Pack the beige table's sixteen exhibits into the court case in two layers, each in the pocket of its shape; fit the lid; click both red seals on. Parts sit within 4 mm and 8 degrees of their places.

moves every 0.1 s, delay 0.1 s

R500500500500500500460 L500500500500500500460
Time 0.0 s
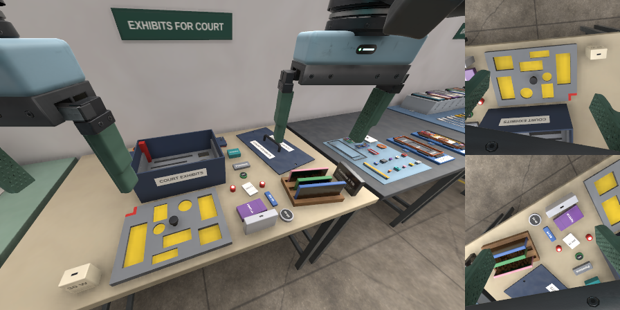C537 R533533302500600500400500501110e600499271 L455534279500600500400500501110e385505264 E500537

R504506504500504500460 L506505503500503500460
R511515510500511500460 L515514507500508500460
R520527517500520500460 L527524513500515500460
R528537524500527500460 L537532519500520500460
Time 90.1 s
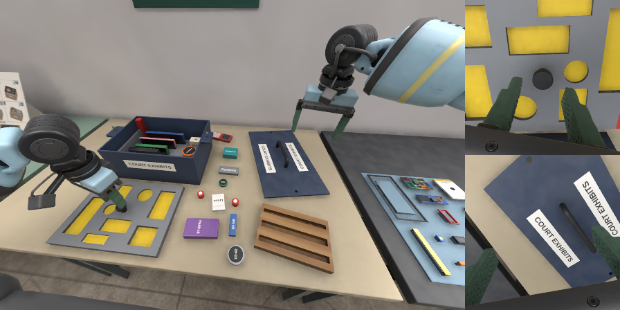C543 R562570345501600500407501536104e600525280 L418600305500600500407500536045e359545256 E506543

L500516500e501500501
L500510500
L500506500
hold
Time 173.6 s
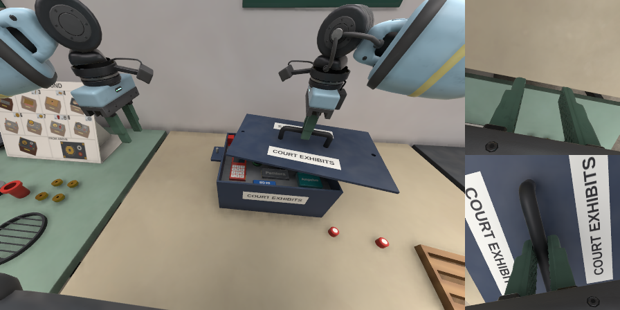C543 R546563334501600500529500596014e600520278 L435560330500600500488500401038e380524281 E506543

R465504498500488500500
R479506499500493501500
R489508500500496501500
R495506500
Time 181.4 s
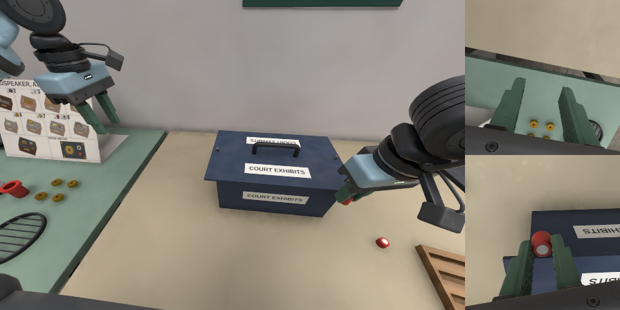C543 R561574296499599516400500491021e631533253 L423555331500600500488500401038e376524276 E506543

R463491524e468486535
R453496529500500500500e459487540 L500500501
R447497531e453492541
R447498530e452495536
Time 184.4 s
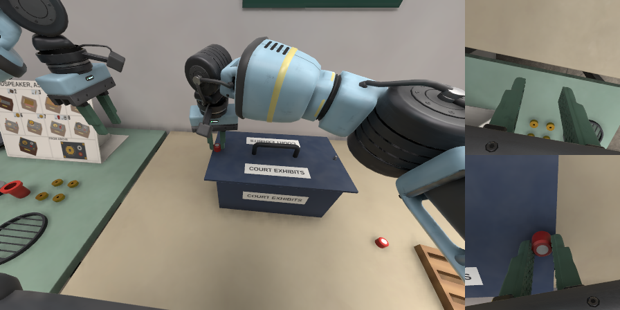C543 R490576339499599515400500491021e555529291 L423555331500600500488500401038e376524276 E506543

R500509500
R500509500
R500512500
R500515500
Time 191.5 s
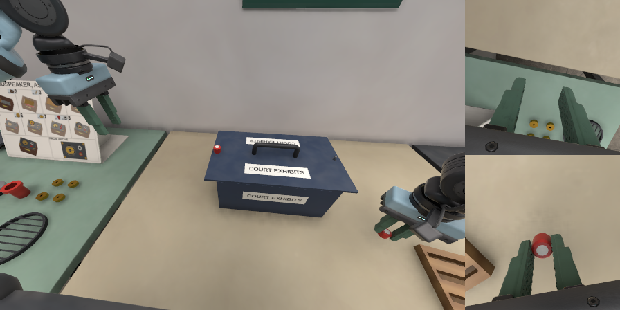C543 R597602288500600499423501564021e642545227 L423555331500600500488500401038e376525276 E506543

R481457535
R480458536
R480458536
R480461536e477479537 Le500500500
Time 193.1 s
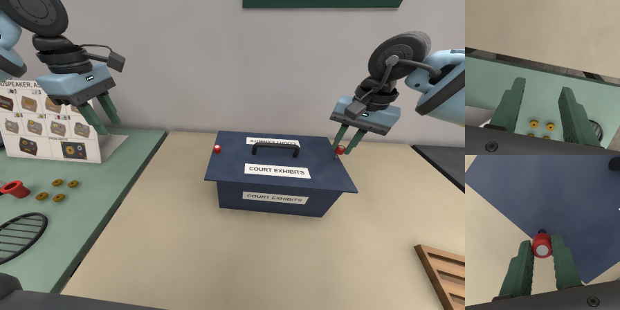C543 R574571329501600500423501564021e618530268 L423555331500600500488500401038e376525276 E506543

R501510500
R500506500
R500505500
R500505500
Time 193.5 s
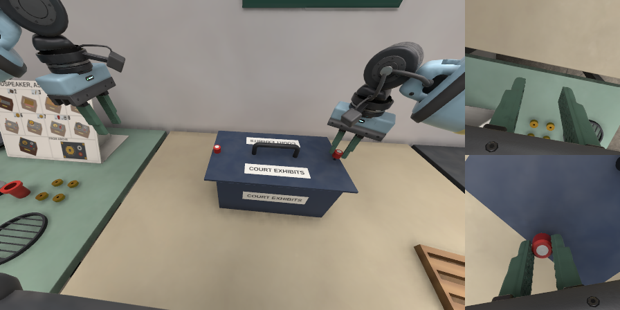C543 R575575328501600500423501564021e619532268 L423555331500600500488500401038e376525276 E506543

hold
hold
hold
R500503500
R500507500
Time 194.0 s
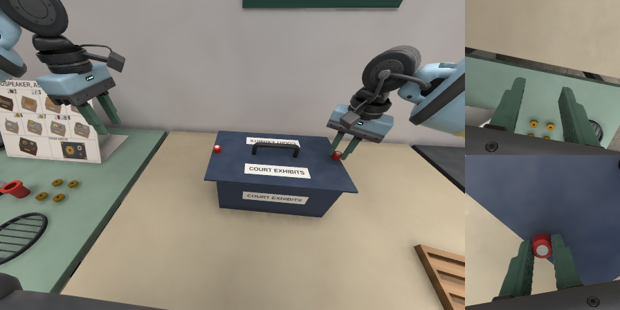C543 R575576328501600500423501564021e619533268 L423555331500600500488500401038e376525276 E506543

R500509500
R500509500
R500512500
R500515500
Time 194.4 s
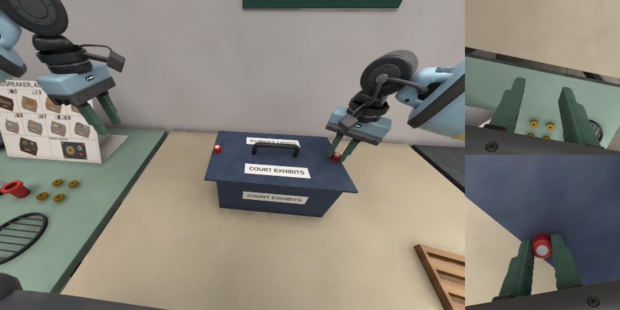C543 R575578329501600500423500564021e619534268 L423555331500600500488500401038e376525277 E506543

hold
hold
R500510500
R500506500
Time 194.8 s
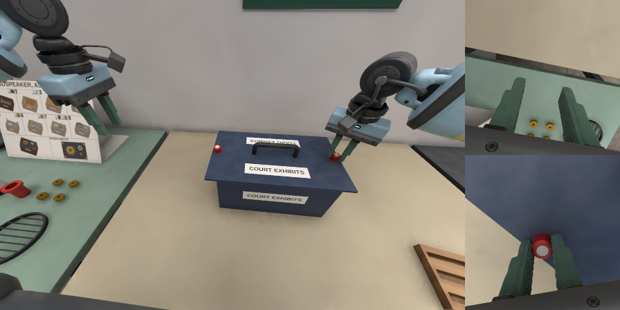C543 R575578329501600501423500564021e619534268 L423555331500600500488500401038e376525277 E506543

R500504500e499498501
R500502500e501497498
hold
hold
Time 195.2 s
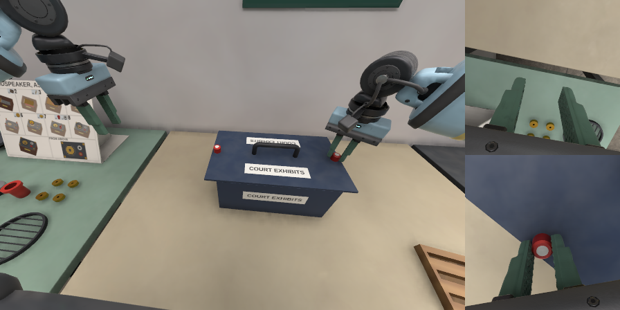C543 R575578329501600500423500564021e619533268 L423555331500600500488500401038e376525276 E506543

hold
hold
R500500500
R500498500
R500498500500500500500
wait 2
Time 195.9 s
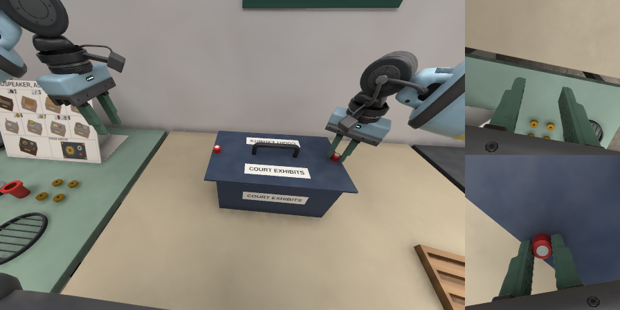C543 R575578329501600500423500564021e619533267 L423555331500600500488500401038e376525276 E506543

R500499500500500500513
R500500500
hold
R500499499
R501490498
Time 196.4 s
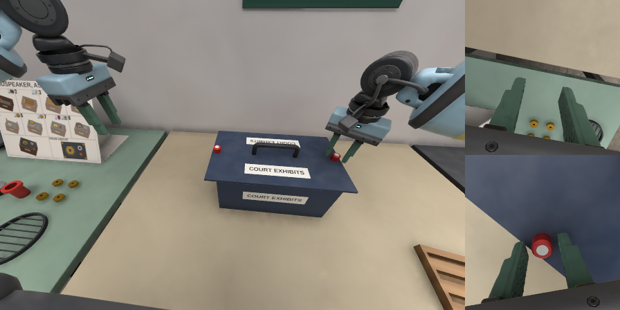C543 R575578329501600500423500564034e619533267 L423555331500600500488500401038e376525276 E506543

R504478497500500500540
R512468491500500500540
R520463483500500500532
R525463479
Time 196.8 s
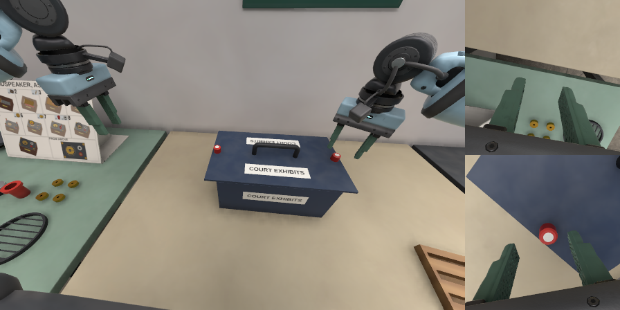C543 R577569327501600500423500564062e621530265 L423555331500600500488500401038e376525276 E506543

R525466479e513483478
R520475484e509482481
R512485490e505489488
R505493496
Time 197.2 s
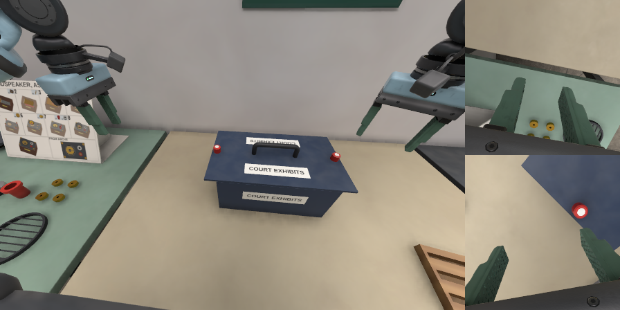C543 R587555318500600501423500564080e626523256 L423555331500600500488500401038e376525276 E506543

hold
R500500500
hold
hold
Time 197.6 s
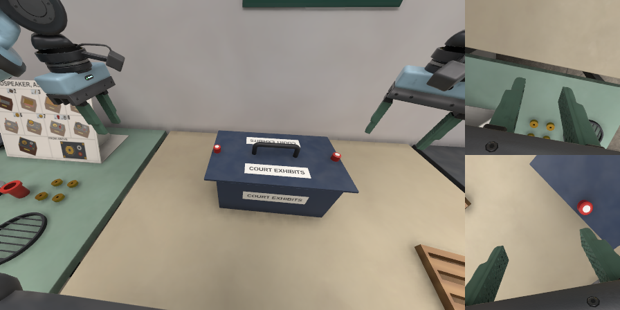C543 R588553317501600500423500564080e626522255 L423555331500600500488500401038e376524276 E506543

hold
hold
hold
hold
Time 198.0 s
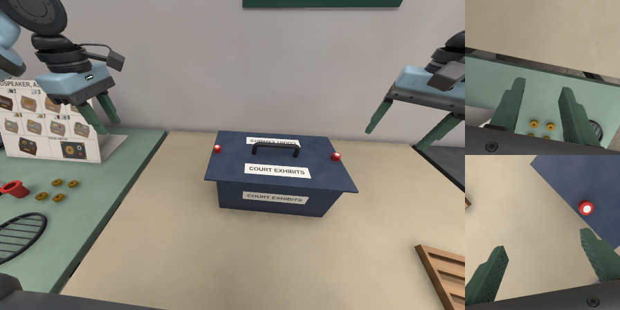C543 R588553317501600500423500564080e627522255 L423555331500600500488500401038e376524276 E506543

hold
hold
hold
hold
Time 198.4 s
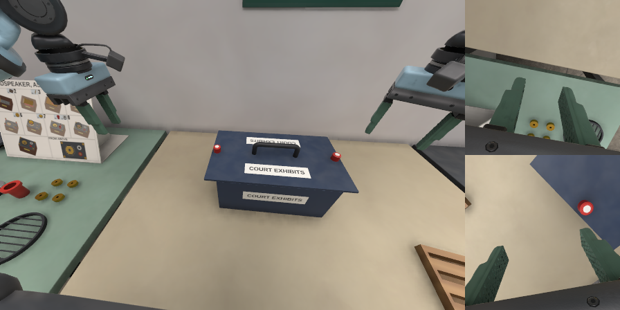C543 R588553317501600500423500564080e627522255 L423555331500600500488500401038e376524276 E506543

done
